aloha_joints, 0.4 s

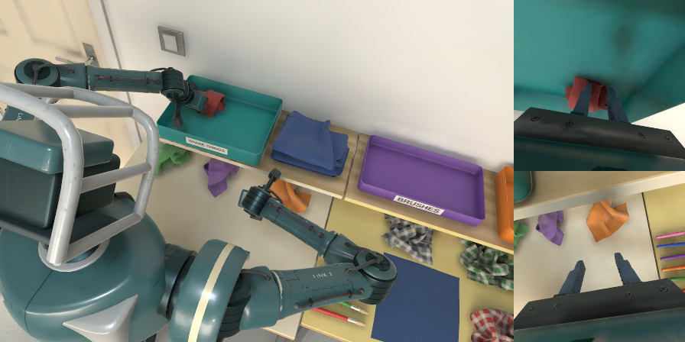R joints 64 57 -88 127 37 -73 75, 436 -196 251, 51 3 -86, 5 -100 0, 55. L joints 101 23 -112 79 75 -55 -119, 641 100 353, 53 -5 -85, 8 100 -1, 27. Torso joints 500. Base. Camera -127 -306 1167, 59 14 -80, 33 -94 7
[1.760, 0.396, -1.952, 1.384, 1.310, -0.965, -2.079, 0.25, 1.118, 0.992, -1.534, 2.218, 0.646, -1.275, 1.306, 0.50, 0.500, 0.000, 0.000, 0.000]

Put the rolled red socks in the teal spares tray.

[1.791, 0.421, -1.944, 1.452, 1.305, -0.996, -2.046, 0.25, 1.118, 0.992, -1.534, 2.218, 0.646, -1.275, 1.306, 0.50, 0.500, 0.000, 0.000, 0.000]
